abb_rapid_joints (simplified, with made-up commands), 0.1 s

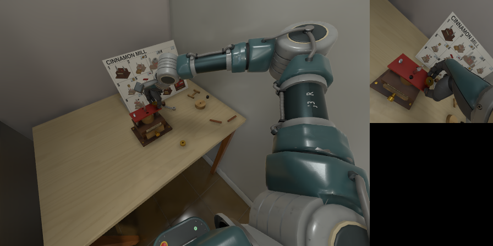R joints 111 43 -117 104 73 -47 49, 594 -92 144, 0 0 -100, 94 35 0, 35, tips 15 22 124, 24 72 126, 6 71 125, -10 41 66, -22 39 60. Torso joints 677. Base. Camera 124 -34 554, 59 -25 -77, -40 -92 0
MoveAbsJ [110.5,43.2,-116.6,103.8,73.4,-46.8,49.3], v10, fine, tool0;
g_MoveTo 34.6;
Set_thumb [14.7,21.8,124.1];
Set_index [23.7,71.7,125.7];
Set_middle [6.4,71.2,125.2];
Set_ring [-10.3,40.5,65.7];
Set_little [-21.6,38.8,59.6];
Set_torso [677.1];
Set_base [0.0,0.0,0.0];

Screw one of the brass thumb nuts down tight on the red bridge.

MoveAbsJ [108.9,44.8,-115.4,99.7,89.1,-40.9,19.6], v200, fine, tool0;
g_MoveTo 34.4;
Set_thumb [14.9,22.2,124.0];
Set_index [24.2,72.0,125.0];
Set_middle [6.3,71.3,125.2];
Set_little [-21.3,38.9,59.8];
Set_base [0.0,-0.1,0.0];
